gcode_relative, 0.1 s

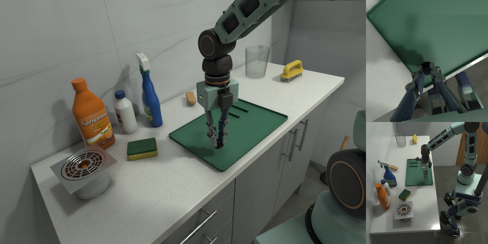R 379 84 64, -1 0 -100, 0 -100 0, 16. Base. Camera -78 347 474, 79 -28 -55, -38 -92 -9

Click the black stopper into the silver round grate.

G91 G1 X3.0 Y20.9 Z4.8 A0.0 B0.0 C0.0 S0.3
